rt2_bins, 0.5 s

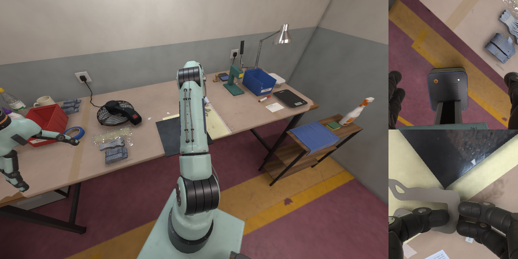R 339 -853 22, -2 0 -100, 100 7 -2, 9, tips 0 -17 159, 15 15 160, -15 15 160. L 565 -97 267, 0 0 -100, 0 -100 0, 152, tips 0 92 177, 15 -91 178, -15 -91 178. Camera 3 -73 705, 28 -61 -74, -91 -41 0

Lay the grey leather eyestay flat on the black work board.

0 136 165 151 130 100 128 240 128 128 128 128 128 128 128 128 128 128 128 128 128 128 128 0 128 128 128 128 128 128 128 128 128
